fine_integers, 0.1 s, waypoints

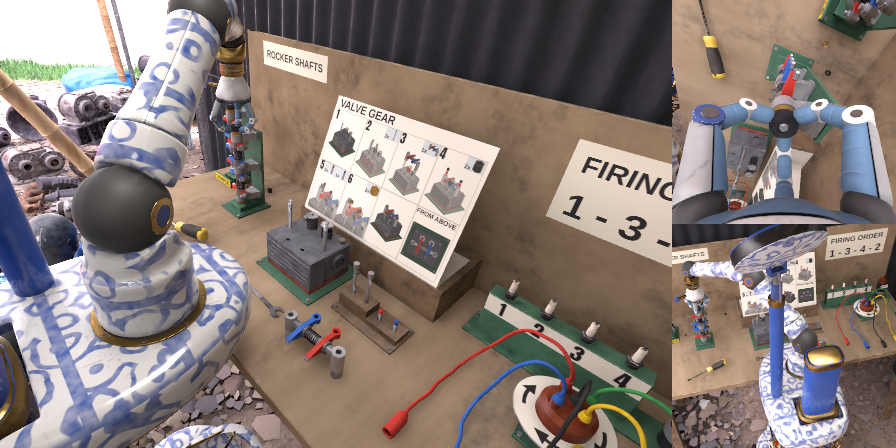R 470 427 246, 0 0 -100, 99 -16 0, 23, tips 0 -20 131, 16 10 132, -17 10 131. Base. Camera -39 -470 609, 61 58 -54, 72 -69 7
46969,42673,24582,23900,20388,42,2317,0,-1992,13143,1634,1046,13157,-1668,996,13150,0,0,0

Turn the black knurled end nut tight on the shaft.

46801,42824,24794,30672,6927,106,834,0,-631,12297,-281,-127,11623,214,-127,11694,78,-65,2
